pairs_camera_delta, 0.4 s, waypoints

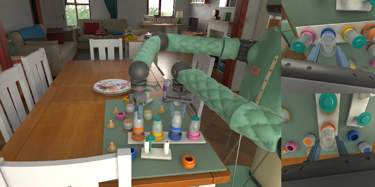R -10 95 940, -1 92 40, 25 39 -89, 41. L 170 95 946, -2 91 41, -96 -12 24, 41. Base. Camera 1393, 1 -91 -40

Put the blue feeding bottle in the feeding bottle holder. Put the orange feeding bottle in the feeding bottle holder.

R: position x=+0 y=+26 z=+11 rotation rx=+0.0 ry=+0.6 rz=+0.2 grip=-5 | L: position x=+0 y=+26 z=+11 rotation rx=-0.3 ry=+0.1 rz=-0.2 grip=-5 | base forward=+0 left=+0 turn_left=+0.0
